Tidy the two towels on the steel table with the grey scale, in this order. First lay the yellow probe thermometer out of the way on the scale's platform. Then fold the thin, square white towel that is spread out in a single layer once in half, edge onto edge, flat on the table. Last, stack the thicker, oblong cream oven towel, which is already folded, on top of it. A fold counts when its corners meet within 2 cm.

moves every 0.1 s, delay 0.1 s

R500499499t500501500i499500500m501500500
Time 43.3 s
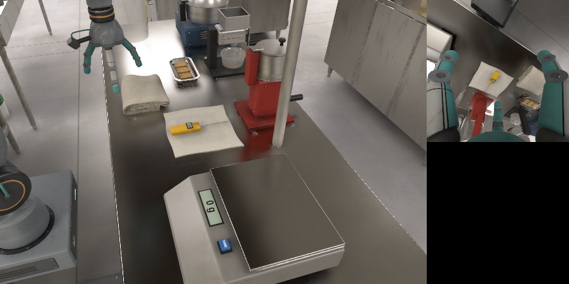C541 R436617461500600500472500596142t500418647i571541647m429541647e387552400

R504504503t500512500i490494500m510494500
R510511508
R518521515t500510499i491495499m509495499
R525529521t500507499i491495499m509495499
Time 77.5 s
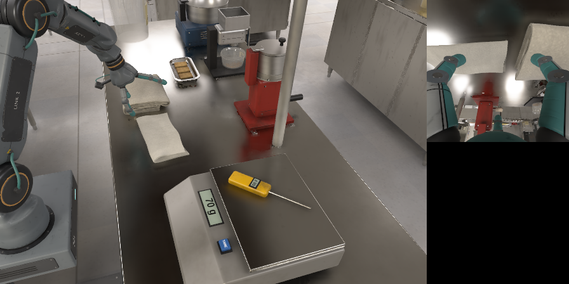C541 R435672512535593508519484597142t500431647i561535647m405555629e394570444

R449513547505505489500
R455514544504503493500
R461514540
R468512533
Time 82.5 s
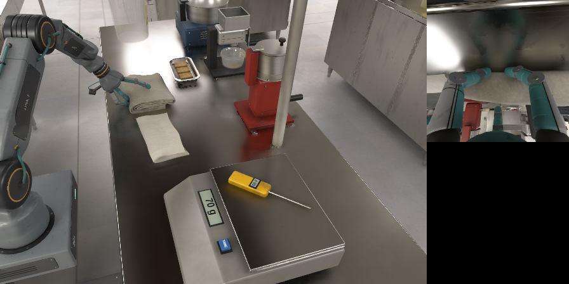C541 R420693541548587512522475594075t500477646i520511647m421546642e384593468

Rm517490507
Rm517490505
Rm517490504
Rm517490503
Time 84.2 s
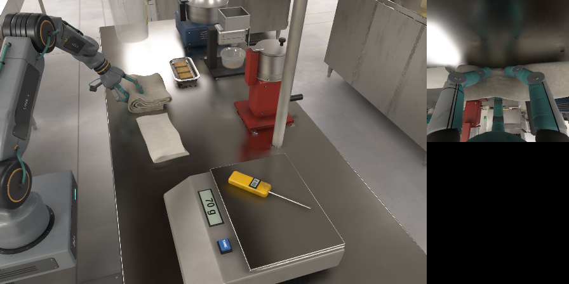C541 R422688541549587512521475594043t500477647i520510647m464522652e385592467

R526454505m508494497
R532450505m507495497
R539449502m507496497
R545451498500499499500m506496497
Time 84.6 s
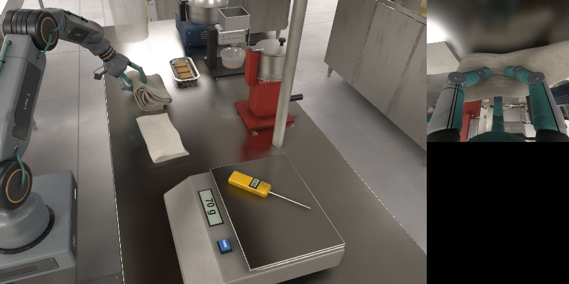C541 R429675543548587512521475594037t500477647i520510647m471517649e389588464

R551455493500498499500
R555459488501496499500
R556466479501495499500
R554473469501494498500
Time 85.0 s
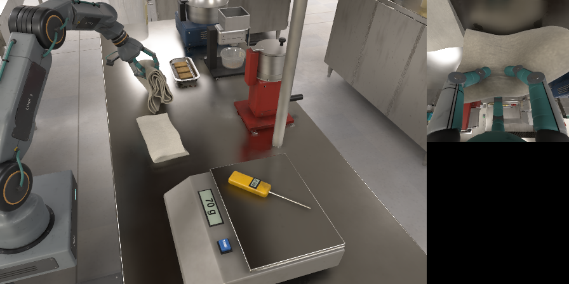C541 R445661542548587513520475595036t500477647i521510647m473517648e396585460

R548482458501494498500
R542490448501493498500
R537497442500493498500
R533500439500494498500
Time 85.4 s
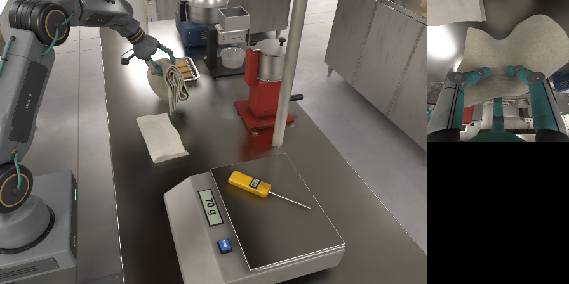C541 R461654531548586517513474596036t500477647i521510647m473516648e402577450

R530502440500495498500
R528502444
R525502449500498499500
R522501456
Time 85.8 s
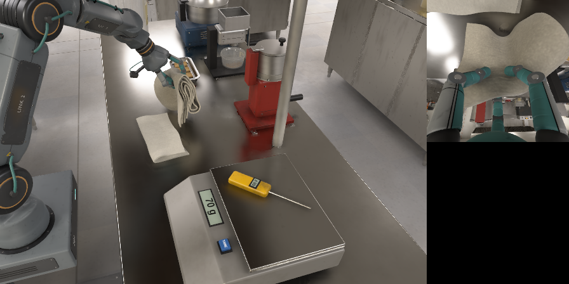C541 R471655512549585520506474596036t500477647i521510647m473516648e405569437

R518500463
R514500470
R509499480500500500500
R505499488
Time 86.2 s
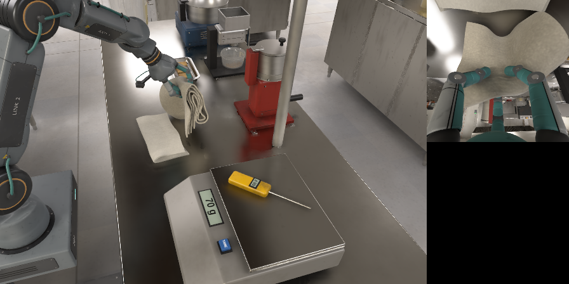C541 R478655500549585521505474596036t500477647i521510647m473516648e407565430

hold
hold
R500499499
hold
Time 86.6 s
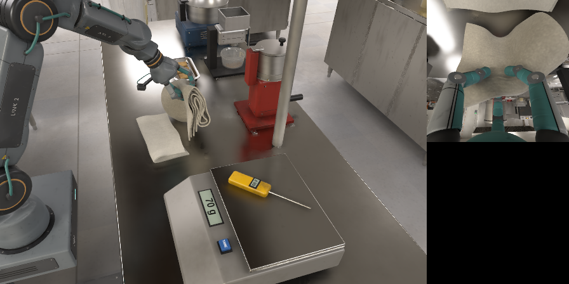C541 R479655497549585521505474596036t500477647i521510647m473516648e407565428

hold
hold
hold
hold
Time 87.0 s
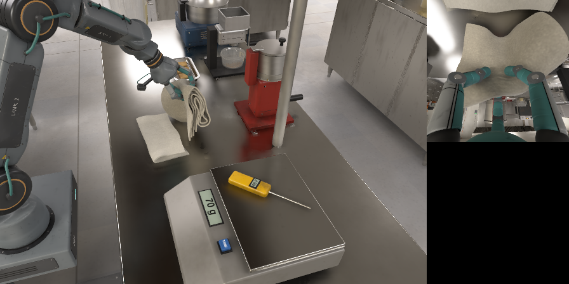C541 R479656497549585521505474596036t500477647i521510647m473516648e407565428

R499498499
hold
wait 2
R496507497
R491514495
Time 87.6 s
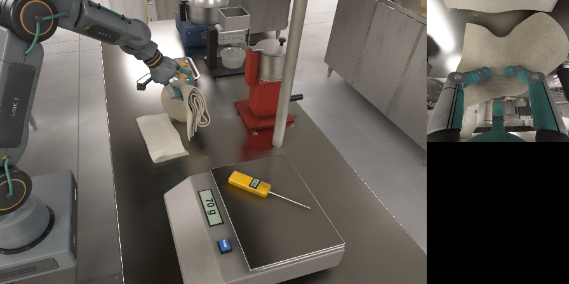C541 R479655497549585521505474596036t500477647i521510647m473516648e407565428

R483522492
R477526489
R471525487
R466523485
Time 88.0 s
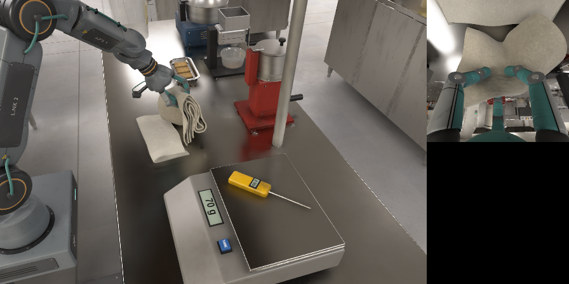C541 R474663495549585520505474596036t500477647i521510647m473516648e406565429

R464520484
R463520483
R463521483
R464522483500500501500
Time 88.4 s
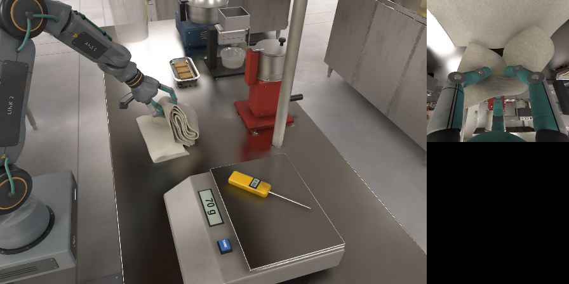C541 R462670490549584521505474596036t500477647i521510647m473516648e402563428

R465524484
R466526484
R469528486
R474530488
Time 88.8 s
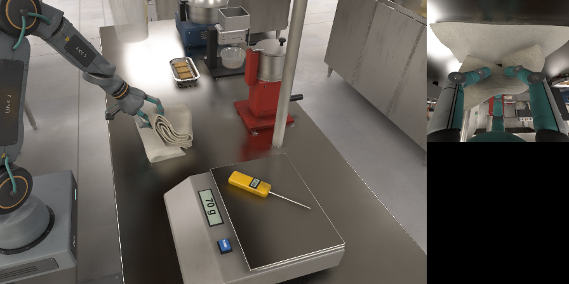C541 R451677486549585521505474596036t500476647i520511647m473515647e399562429

R480528491
R486523493
R492515495
R496508497
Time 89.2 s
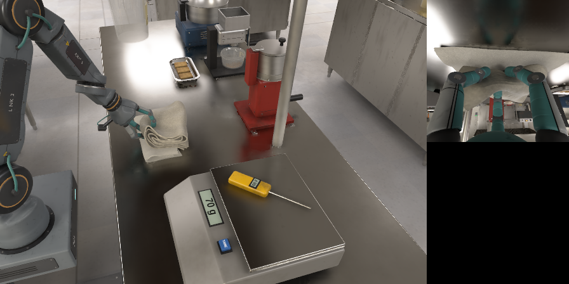C541 R445686483549585521505474596036t500476647i520511647m473515647e398564433

hold
hold
hold
hold
hold
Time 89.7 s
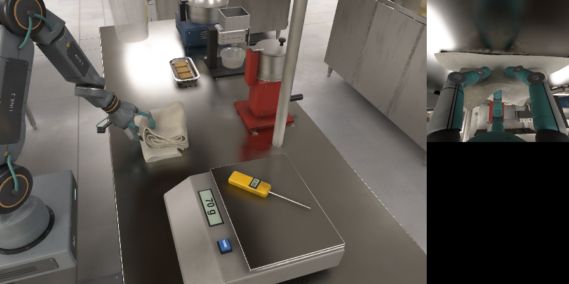C541 R444687483549585521505473596037t500476647i520511647m471516648e398565434

Rm488508501
Rm484510502
Rm484510501
Rm484510500
Rm483510498
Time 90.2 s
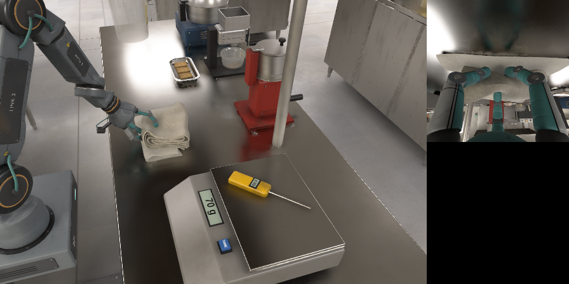C541 R444687483549585521505474596047t500477647i520512647m457524649e398565435

Rm483510497
Rm483510496
Rm484510494
Rm485509493
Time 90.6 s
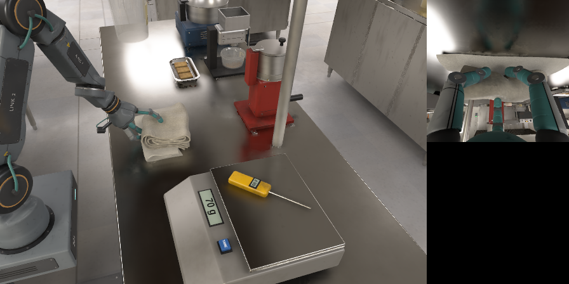C541 R444688483549585521505474596063t500477647i520512647m437536647e398565435

Rm488507494
hold
Rm495503498
Rm496503499
